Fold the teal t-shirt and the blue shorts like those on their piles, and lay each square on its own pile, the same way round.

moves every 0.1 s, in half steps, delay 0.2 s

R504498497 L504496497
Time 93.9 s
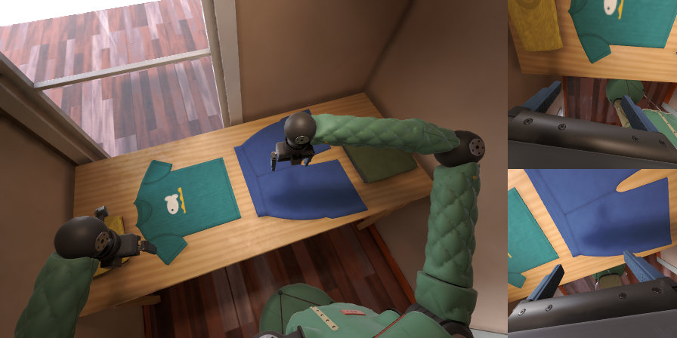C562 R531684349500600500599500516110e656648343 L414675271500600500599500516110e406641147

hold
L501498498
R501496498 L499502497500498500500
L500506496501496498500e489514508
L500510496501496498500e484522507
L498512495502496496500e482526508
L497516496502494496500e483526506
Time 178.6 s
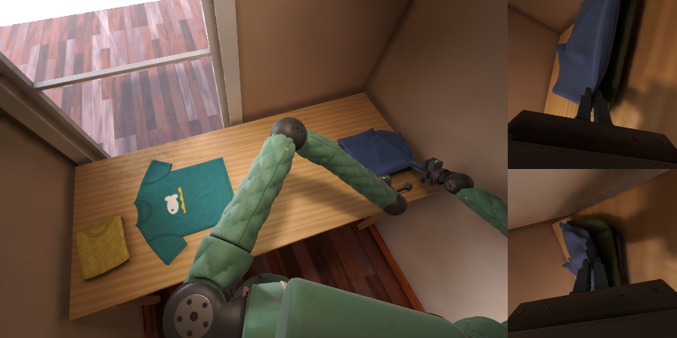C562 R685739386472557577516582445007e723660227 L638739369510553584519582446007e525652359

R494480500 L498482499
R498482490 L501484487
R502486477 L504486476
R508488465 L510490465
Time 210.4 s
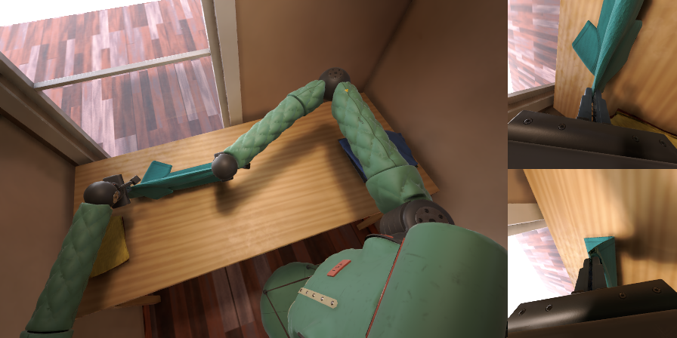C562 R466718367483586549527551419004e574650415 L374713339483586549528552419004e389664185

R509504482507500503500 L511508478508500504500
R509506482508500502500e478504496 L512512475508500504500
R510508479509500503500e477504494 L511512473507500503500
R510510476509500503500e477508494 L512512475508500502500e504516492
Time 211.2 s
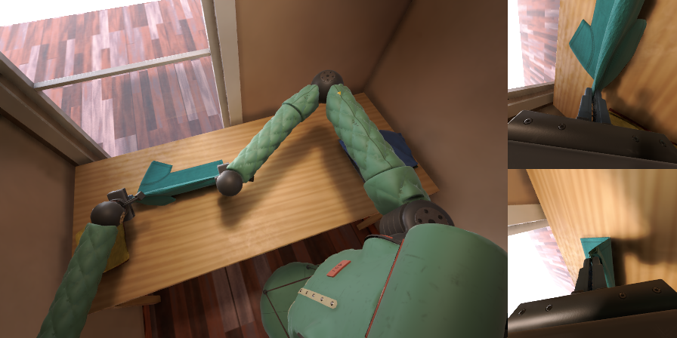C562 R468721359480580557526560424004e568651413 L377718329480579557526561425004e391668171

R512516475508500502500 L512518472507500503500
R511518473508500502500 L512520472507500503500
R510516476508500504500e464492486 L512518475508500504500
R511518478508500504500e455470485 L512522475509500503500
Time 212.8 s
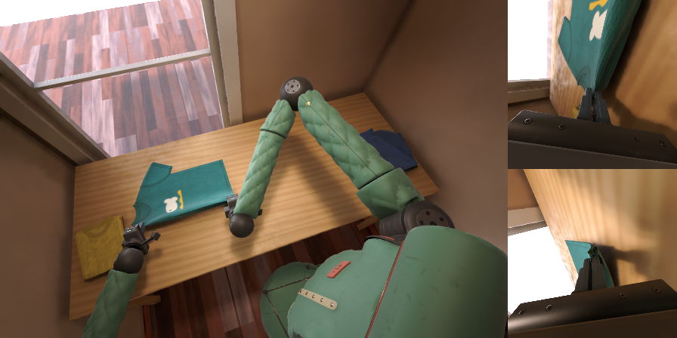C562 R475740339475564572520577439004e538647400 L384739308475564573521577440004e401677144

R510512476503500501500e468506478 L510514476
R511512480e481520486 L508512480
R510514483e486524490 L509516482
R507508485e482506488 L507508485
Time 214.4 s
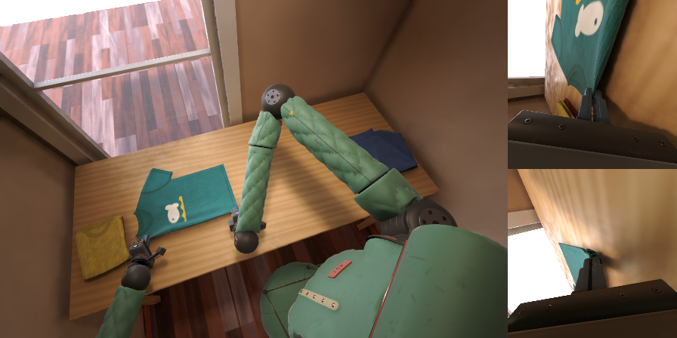C562 R479747329474562574520579442004e522645390 L388747298474562574520579442004e405678136

hold
R502494503501500502512 L502492503500500500512
R502490506501500502526 L502490506500500500526
R502486506 L501486504
R501484502 L501484502
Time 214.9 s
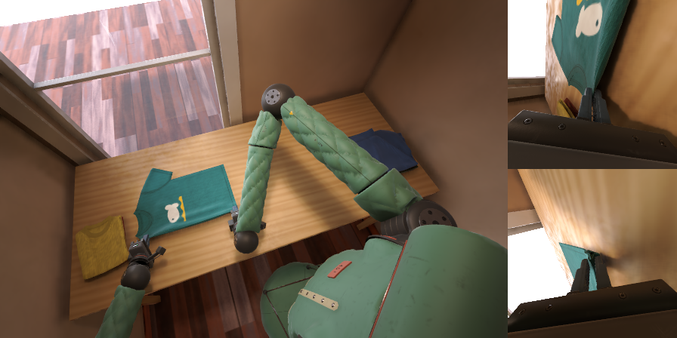C562 R479747330474562574520579442023e523645390 L388747298474562575520579442006e405678136

R504486492 L505486494
R509490484 L509490484
R512492475 L511492473
R511492470e472490478 L513492469
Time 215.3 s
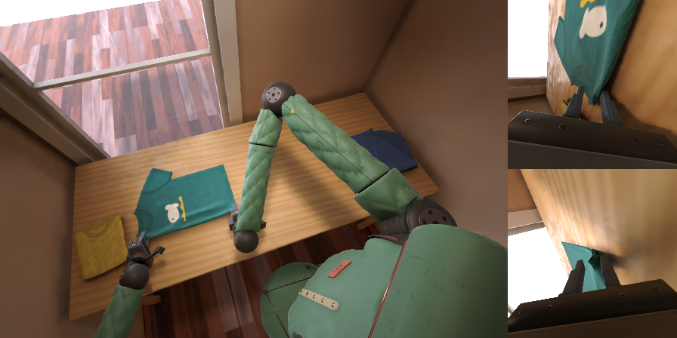C562 R479745329474561574520579442030e523643390 L388745298474562574520579442030e405677136

R508490477497500499500e473470475 L510490479497500499500
R505486489493500497503e489460488 L506486491494500499500
R505482497491502497500e509470506 L503480498492500498500
R506476498488502496500e521476517 L504474499488500496503
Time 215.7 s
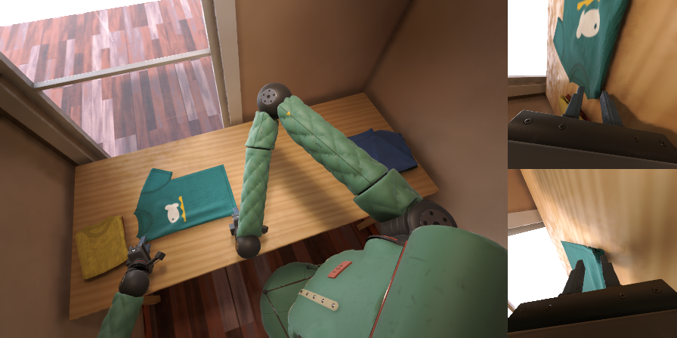C562 R480743324474562574520578441030e519641386 L390743293474562574521578441030e407674131

R508472497484500494500 L503470498484500494500
R505464497481500494500 L504464495481500494504
R505464494478500493500 L505464494478502493500
R504464495475500493503 L504462495475502493500
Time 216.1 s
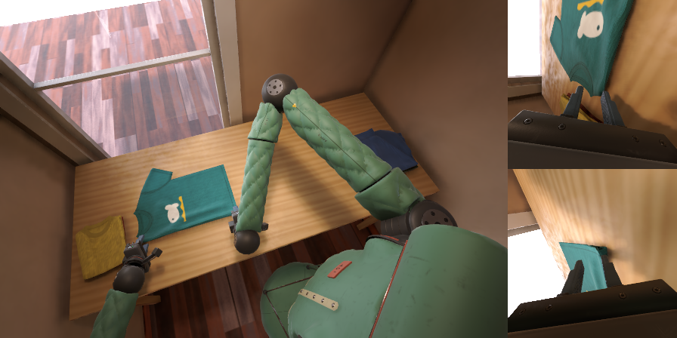C562 R481738324477570567522571433033e523635389 L390738293476570568523572434035e405671133

R504466499477500492500 L504464499477500492500
R503468505478500493500 L503468505477500492500
R500472510478500493500 L500470510478500493500
R497472517478500493500 L497468517478500493500
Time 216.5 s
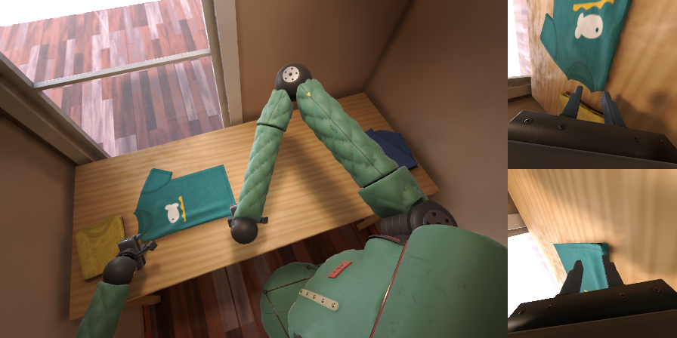C562 R481732323481581555526558423036e533630396 L390731292481581556526559423035e403667136

R495472525480500492500 L494470523478500493500
R497472531481500494503 L492472530480500492503
R495472538479500495500 L489474537480500492500
R494474543479500495500e571494529 L490474541479500495500
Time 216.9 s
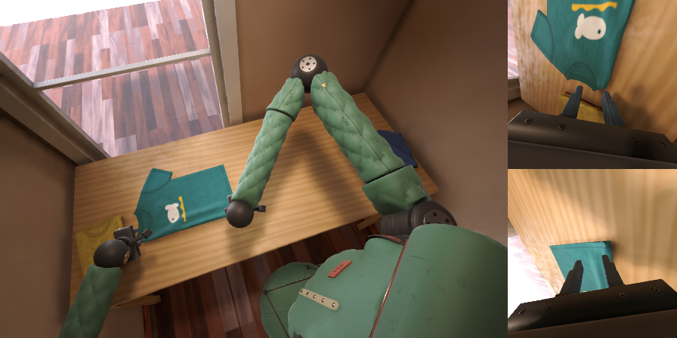C562 R480726327486590542529544415036e546628403 L389726296486590542529544415035e399665145

R491476550478500493500 L487474548479500495500e472492593
R490478556478500493500 L484476555478500493500e473488601
R487480562478500493500 L480476560478500493500
R487482565481500494500 L481480564479500495500
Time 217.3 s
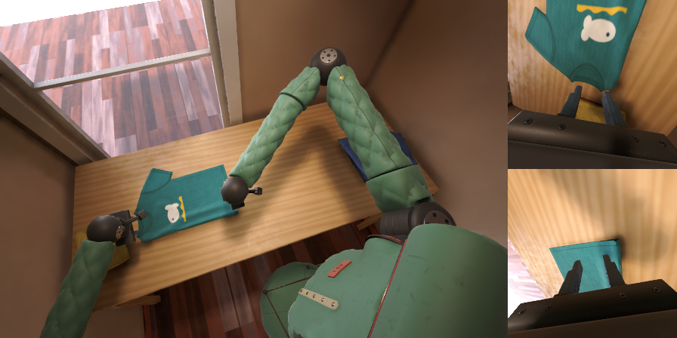C562 R478721337490596528531529409039e561626409 L386722305491595529531530410038e393664160

R486486568481500494500 L481484567479500495500
R485486569481500494500 L479486568481500494500
R486488568484500494500 L481490564484500494500
R489492561485500496500 L482490559485500496500
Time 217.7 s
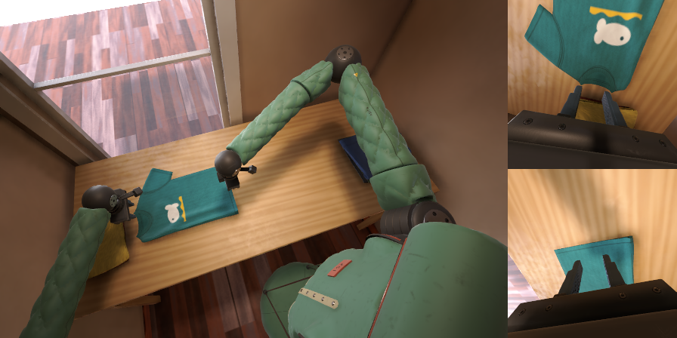C562 R475718351495599514532514406039e574627413 L381718319496599514532514406038e389661181

R491494550488500496500e515514504 L486492551488500496500e502494591
R492496542491500497500e507508503 L490494541492498498500
R493494532493500497500e498512501 L492494530493500500500
R495496521494500499500e499514503 L494494519494500499500
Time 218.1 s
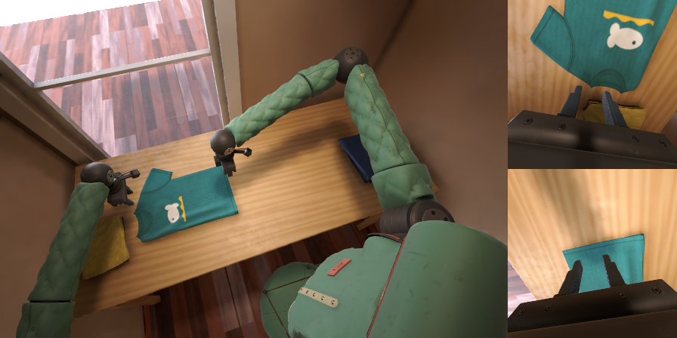C562 R472717363499600503532503405039e582630415 L377717330500600504532503405038e388660200

R500498510 L498496511
hold
L502498499
R502496499
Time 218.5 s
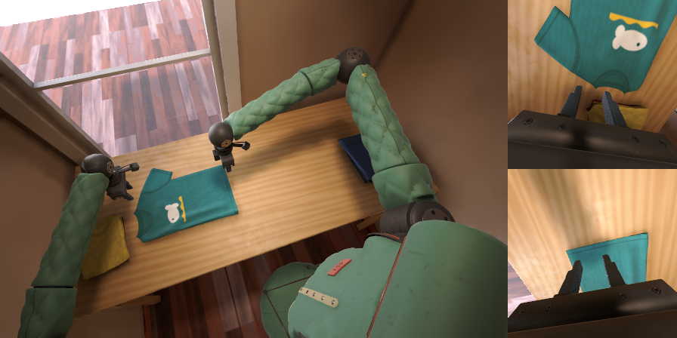C562 R471717367500600500532500405039e584630416 L376717335500600500532500405038e389659207

hold
hold
L502498499
hold
hold
L502496499
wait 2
R497506499 L502506499
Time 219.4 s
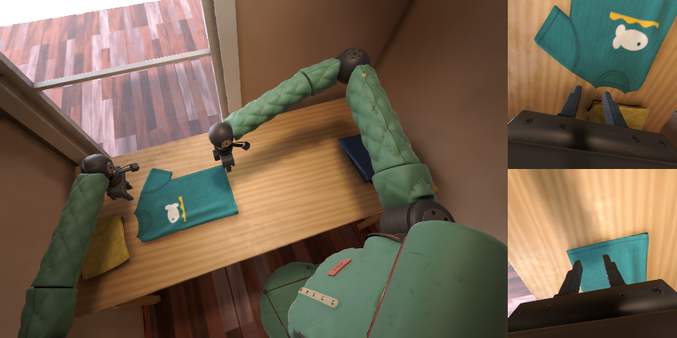C562 R471717367500600500532500405039e584630416 L375717334500600500532500405038e389659207

R492516498 L500516500
R487530499 L499532503
R484540499 L499540506
R484548499 L501548504
R484550501 L501550504
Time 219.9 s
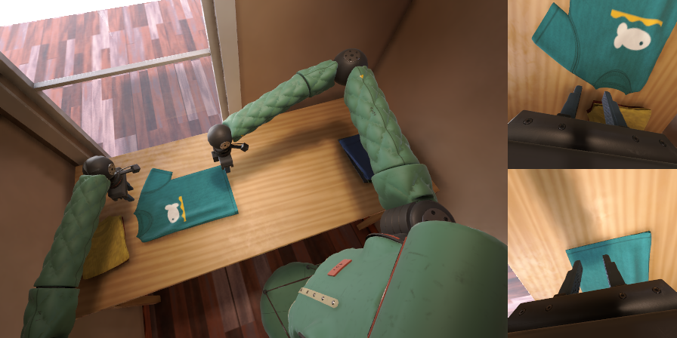C562 R469721367500600500532500405039e582632416 L375721335500600500532500405038e389661208

R487552502 L499550503
R491552501e467528494 L499550506
R494552502e469530494 L501552504e507526527
R493548505 L501550504
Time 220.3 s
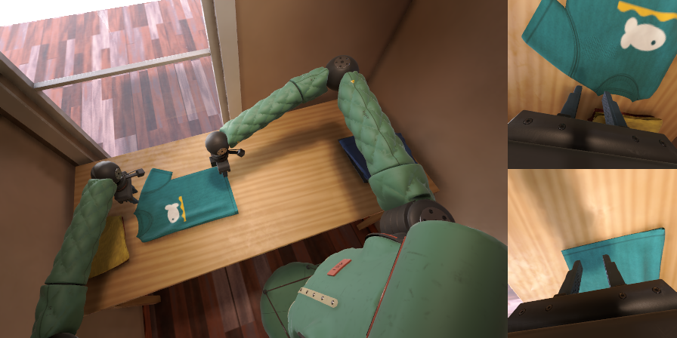C562 R465732367500600500532500405039e577638415 L374732336500600500532500405038e390666209

R496550505 L498546504
R498548504 L499546503
R499536503 L501534504
R501524502 L502522503
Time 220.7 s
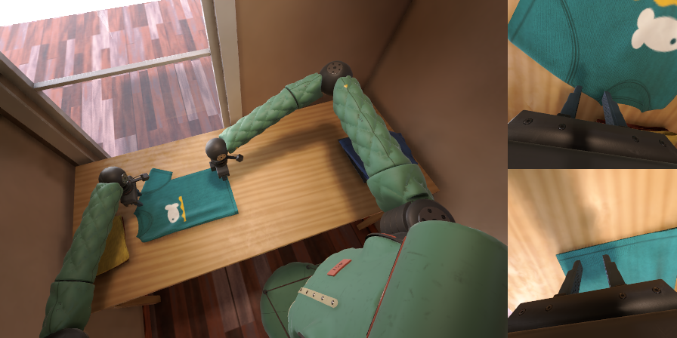C562 R464743368500600500532500405039e573644415 L374743337500600500532500405038e391670211

L502510499
R502502499
L502496499
hold
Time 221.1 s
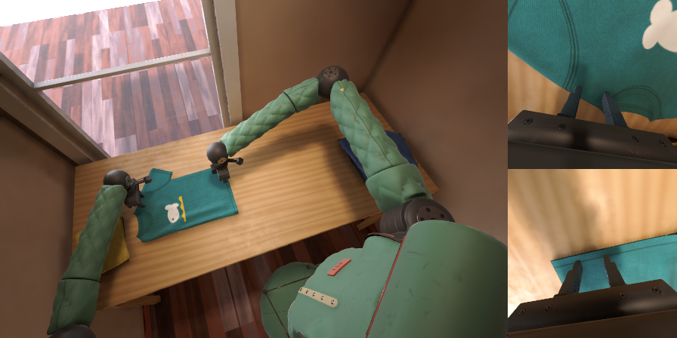C562 R463749369500600500532500405039e572647415 L374749337500600500532500405038e391673212

L501496502498500501500
hold
R503500501 L502500499
R503504501 L502504499
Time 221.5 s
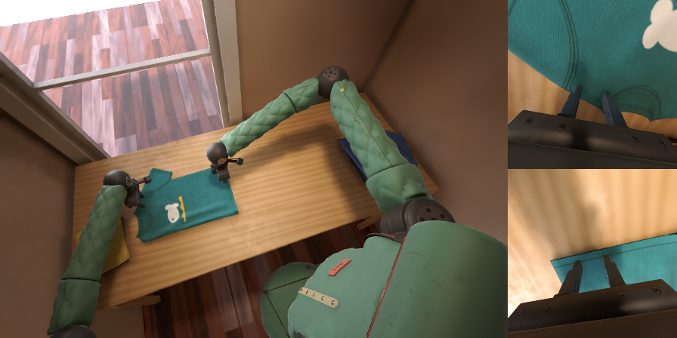C562 R463749369500600500532500405039e572647415 L374749337500600500532500405038e391673213

R502508499 L502508499
R500510500 L503510501
R501510502 L502510499
R503506501 L503506501
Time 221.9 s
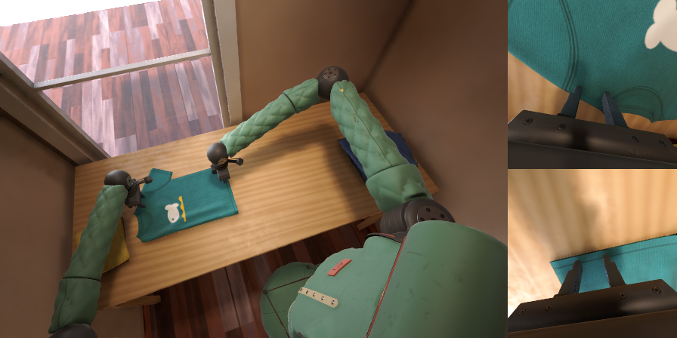C562 R463750369500600500532500405039e572648414 L373750338500600500532500405038e391674213

L503506501
hold
L502504499
hold
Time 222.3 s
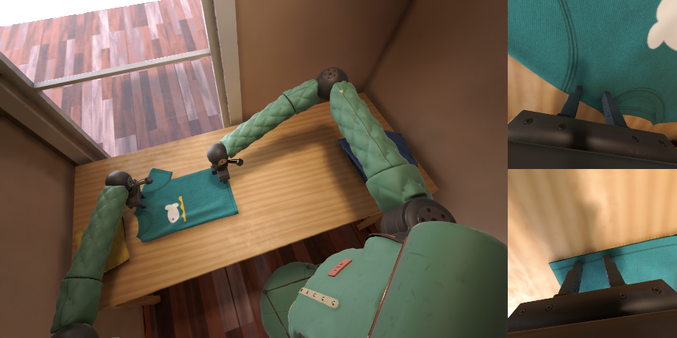C562 R463751369500600500532500405039e572649414 L374752338500600500532500405038e392675213

hold
L503502501
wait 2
R503504498502500499494 L502502499501500502494
R505504497 L502502496
R505504494500500500490 L504502495500500500490
R505502494 L505502494
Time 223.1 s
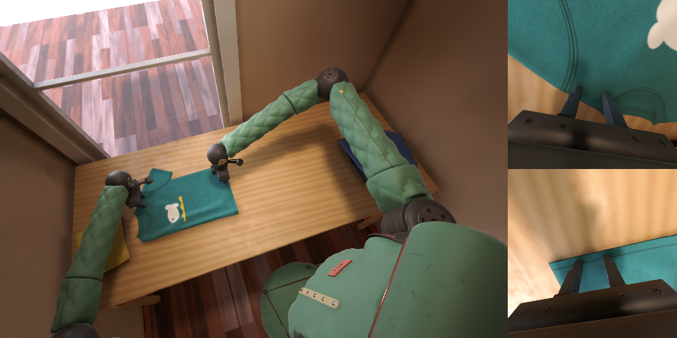C562 R463752369500600500532500405039e571649414 L373752338500600500532500405038e392675213

R505502494500500500490 L505502494500500500495
R505504494500500500495 L504502492
R506502491500500500490 L504502492500500500496
L504502492
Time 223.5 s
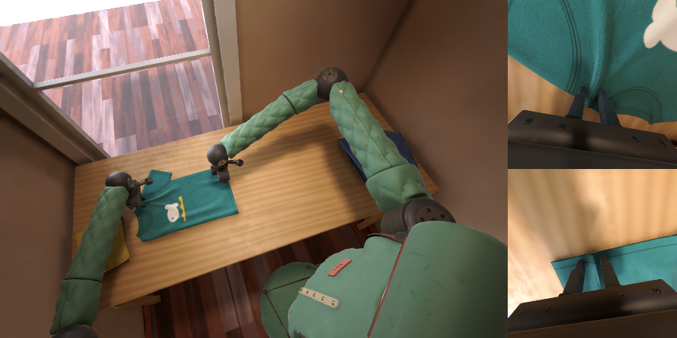C562 R463751368500600500532500405029e571649414 L374752337500600500532500405024e391675212

R505504494500500500497 L503502493500500500496
R505504494 L503504493
R505502494500500500495 L505504494500500500495
R504504492 L505502494
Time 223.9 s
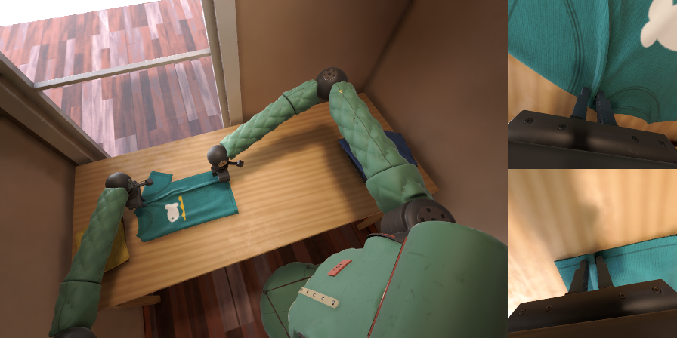C562 R464751367500600501532501405016e571649414 L374752336500600500532500405016e391675211

R504504492499500498495 L504502492500500500494
R506502491499500498495 L504504492500500500494
R505504494 L505504494
hold
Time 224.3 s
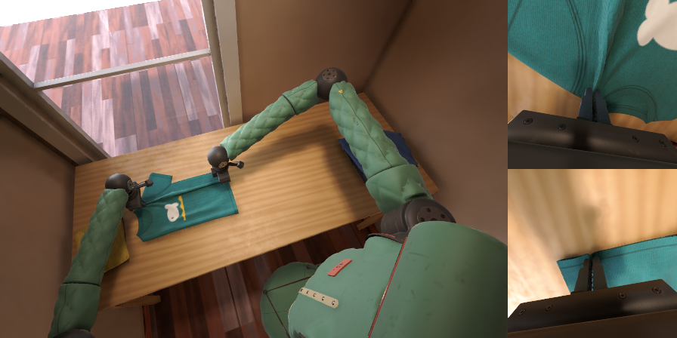C562 R464751366500600500532500405004e571649414 L374751335500600500533500405004e391675210

hold
hold
R505502497
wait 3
R503500498498498501500 L502500496497500499500
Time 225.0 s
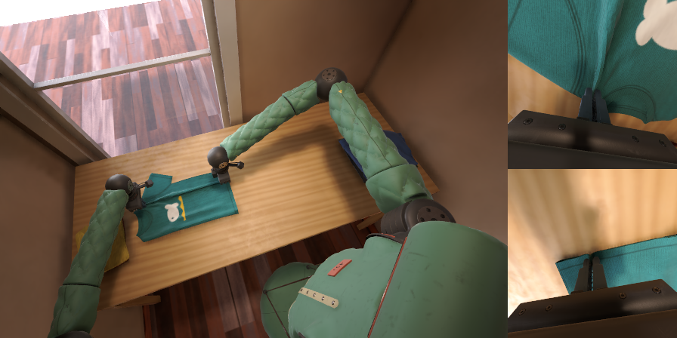C562 R464751365500600500532500405004e571649414 L375752334500600501533501405004e391675209

R503496498 L502496496
R505488497497498499500 L504490495496502498500
R507482495496500498500 L504482495496502498500
R505476494494500499500 L503474493494500499500
R505474494 L503470493
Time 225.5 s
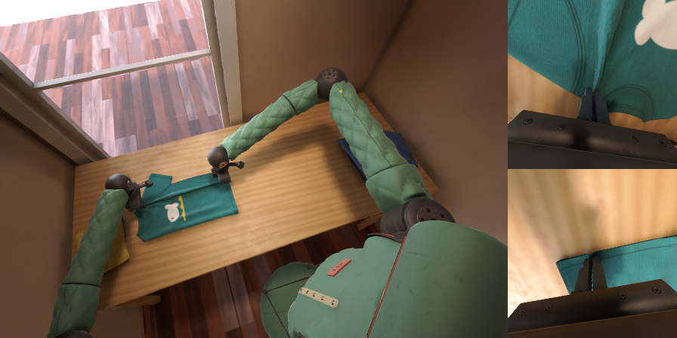C562 R464751365500600499533499406004e572649414 L375751334500600499532499405004e391675210

R507470493494500499500 L504466492494500499500
R506468491493500497500 L505466489493500497500
R506464491493500497500 L505462489493500497500
R506464488493500497500 L505462487493500497500
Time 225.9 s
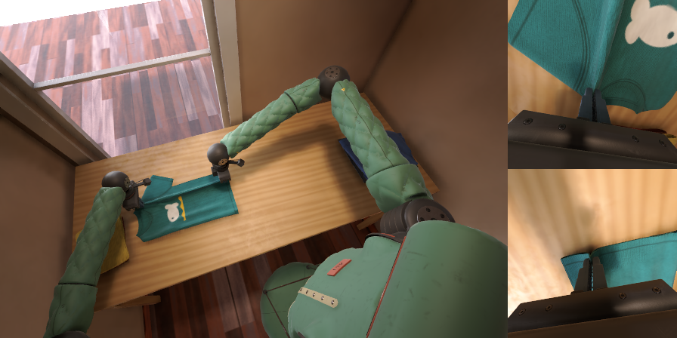C562 R465747364501600497533497406004e574647415 L375747333501600496532496405004e391672210

R507466485491500497500 L507462485492500498500
R509464484491500497500 L509460484491500497500
R507464483491500497500 L509460482491500497500e499482520
R509464482491500497500 L508460480491500497500
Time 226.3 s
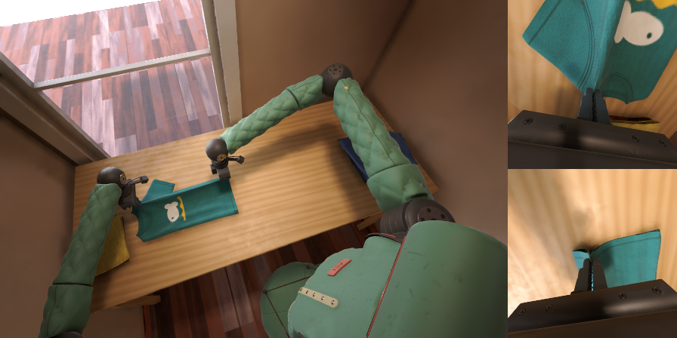C562 R466739362503599490533490406004e575645415 L376739330503600491532490406004e390669209

R510466479491500497500e491494497 L508460477491500497500
R510466476491500497500 L510462476491500497500
R509466474491500497500 L511464473491500497500
R510466476491500497500 L511464473491500497500
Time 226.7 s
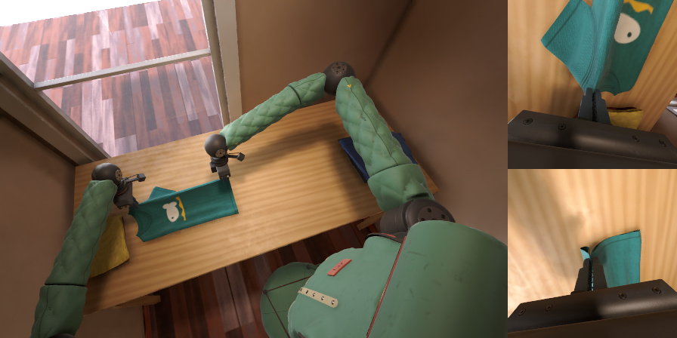C562 R468732358505599484532483407004e577643415 L377731326505599484532483407004e389664209

R510470476491500497500 L512466472489500498500
R510474476491500497500 L512468472489500498500
R511476473491500497500 L512470472491500497500
R511478473491500497500 L511474473491500497500
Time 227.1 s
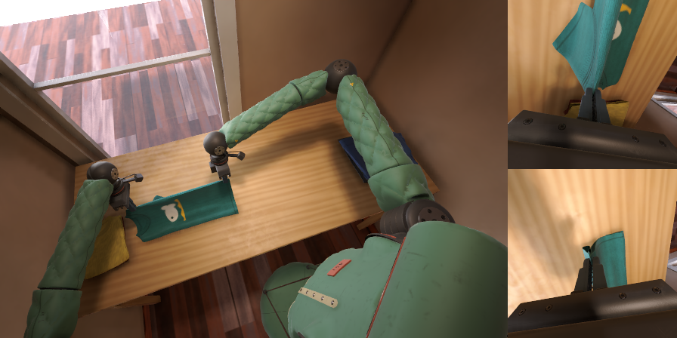C562 R469726353507597477532476408004e577642416 L379724320507597477531476408004e389662206

R511482473491500497500 L512476472491500497500e500488510
R512482475491500497500 L513476469491500497500e499476506
R513482474491500497500 L513478469491500497500e499468506
R512484472491500497500 L513478469491500497500e499470506
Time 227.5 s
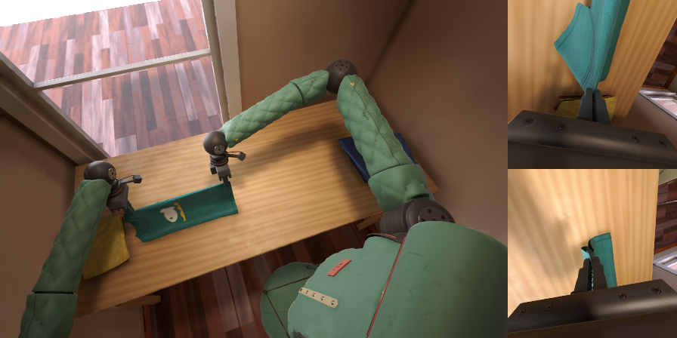C562 R470722348509595472531470410004e578642416 L381720315509595472531470410004e389659204

R511486470491500497500 L514480468491500497500e499472503
R511486470491500497500e489514498 L513482466491500497500e500466500
R512486472493500497500 L513482466492500496500
R514490471493500497500e492508498 L513484466493500497500e501460502
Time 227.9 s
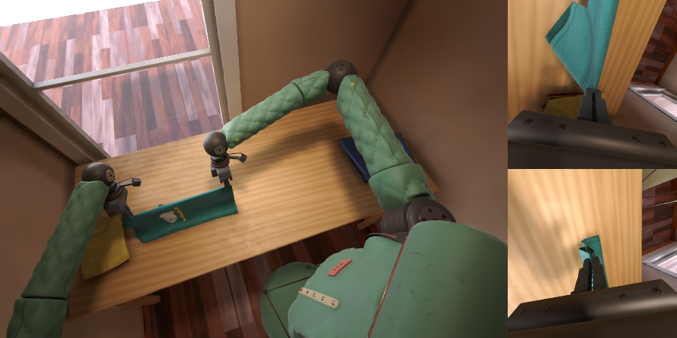C562 R473719342512593465530463412004e578642416 L383715308512593465530463412004e388651201

R511490473493500497500e486514497 L513488469493500497500e502464506
R510492479493500497500e489516498 L510486476494500499500
R509494482494500499500 L511490480494500499500
R509498484494500499500 L509496482494500499500e501492512
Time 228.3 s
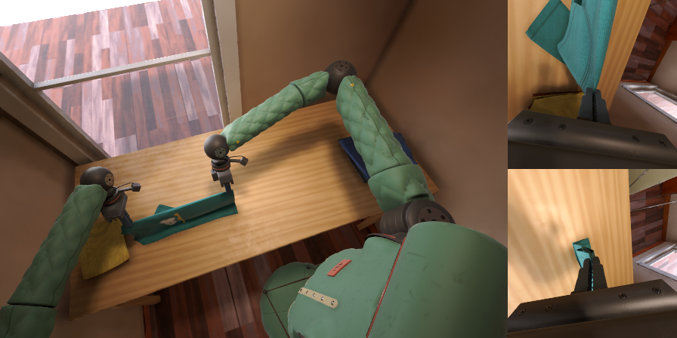C562 R475717336514591460530458414004e577643416 L385713301513591460529458414004e388643198

R506496488 L507494485e501482516
R506496491 L506494491497500499500e501484516
L505494494e501494519
hold
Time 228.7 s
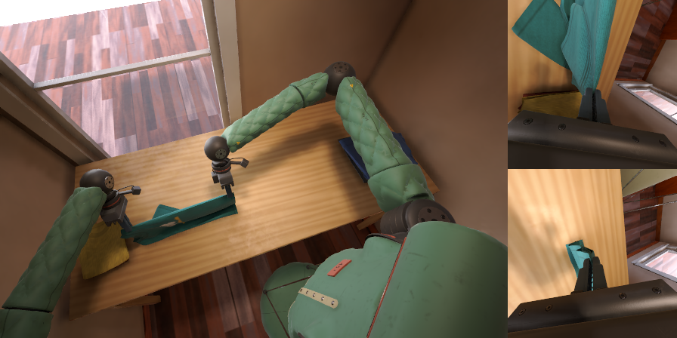C562 R476716333515589457529455416004e577644416 L387712298514589457528455415004e388639196

hold
hold
hold
hold
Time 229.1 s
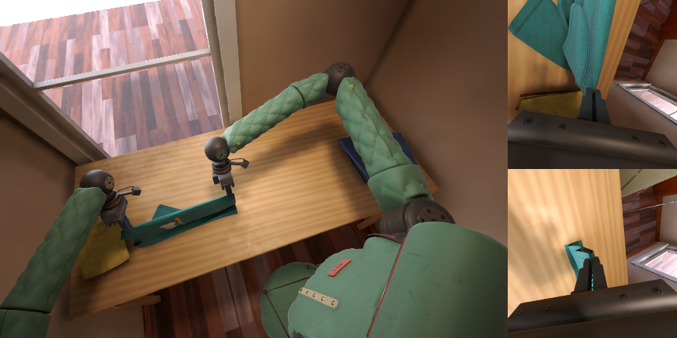C562 R476716332515589457529455416004e577644416 L387712297515589456528454416004e389638196

hold
L504496502
hold
hold
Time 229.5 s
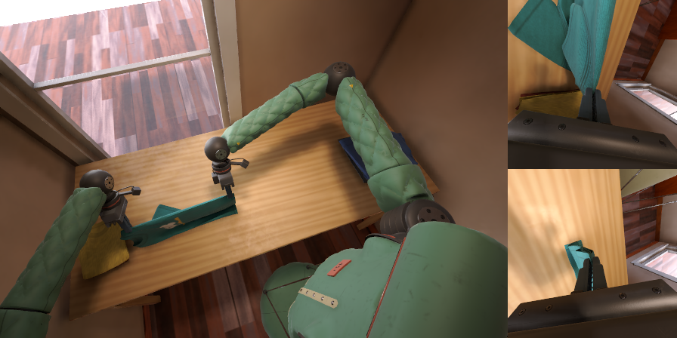C562 R476716332515589457529455416004e577644416 L387712297515589456528454416004e389638196

L503496498
hold
hold
L503496501
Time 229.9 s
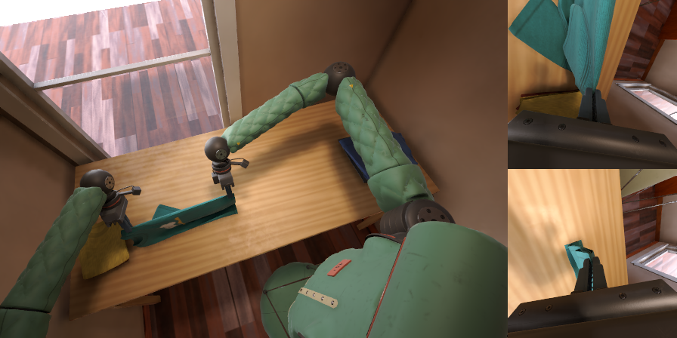C562 R476716332515589457529454416004e577644416 L387712297515589456528454416004e389638196

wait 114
R501498502 L502496503500498500500
R501498504 L500496507
R501498509499500498500 L500496510
R501498512497500499500 L499496513497500499500
